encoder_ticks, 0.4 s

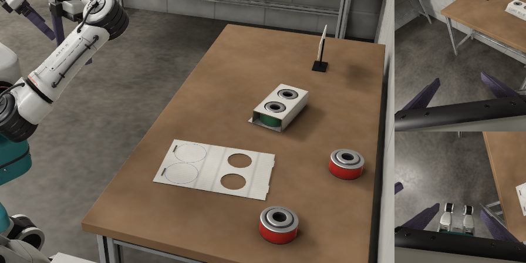R joints 125 9 -90 87 -56 97 -100, 372 19 210, 0 0 -100, 0 -100 0, 128. L joints 99 78 -64 130 92 -88 38, 431 286 188, 56 -14 -82, -26 -97 0, 128. Torso joints 269. Base. Camera -340 -1242 872, 58 60 -56, 72 -69 1
3467,2151,1027,3036,1411,3153,911,128,3174,2937,1323,3525,3097,1048,2483,128,269,0,0,2048

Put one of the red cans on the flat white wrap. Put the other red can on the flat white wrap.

3469,2152,1029,3039,1412,3153,914,128,3174,2940,1325,3528,3100,1048,2482,128,269,81,3,2093
